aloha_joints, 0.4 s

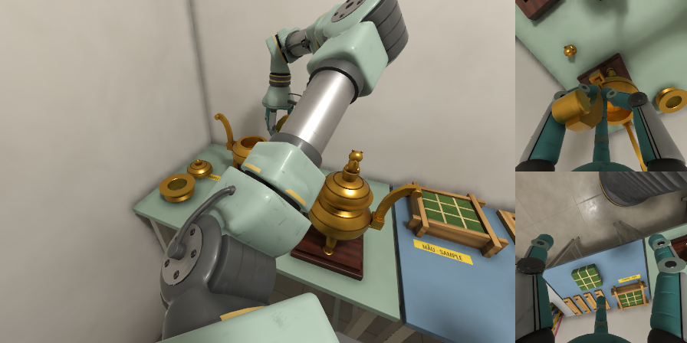R joints 117 16 -86 90 -108 126 122, 452 -33 287, 0 0 -100, 0 100 0, 142, tips 0 -82 147, 71 41 147, -71 41 147. L joints 129 23 96 81 -104 -93 -20, 279 657 208, -3 -4 -100, -65 -76 5, 5, tips 0 8 145, 12 -6 146, -10 -5 146. Torso joints 248. Base. Head 74 37. Camera 50 86 519, 22 77 -60, 96 -28 0
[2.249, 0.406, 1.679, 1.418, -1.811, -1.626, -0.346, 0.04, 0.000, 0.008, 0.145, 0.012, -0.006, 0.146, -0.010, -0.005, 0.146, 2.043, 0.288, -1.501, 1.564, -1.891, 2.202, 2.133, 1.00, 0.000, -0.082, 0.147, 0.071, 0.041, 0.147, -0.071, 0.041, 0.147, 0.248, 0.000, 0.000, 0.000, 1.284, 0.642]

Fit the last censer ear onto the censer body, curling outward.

[2.254, 0.436, 1.693, 1.389, -1.806, -1.656, -0.290, 0.00, 0.000, -0.002, 0.140, -0.007, 0.000, 0.135, 0.008, 0.002, 0.136, 2.043, 0.287, -1.501, 1.564, -1.891, 2.202, 2.134, 1.00, 0.000, -0.082, 0.147, 0.071, 0.041, 0.147, -0.071, 0.041, 0.147, 0.248, 0.000, 0.000, 0.000, 1.284, 0.642]
